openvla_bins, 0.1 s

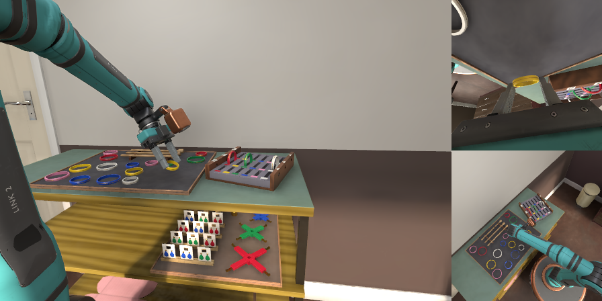R -177 37 802, 50 86 -3, 47 -24 85, 50. Camera 314, -3 -96 -27

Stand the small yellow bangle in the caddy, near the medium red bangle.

141 124 128 134 126 140 111
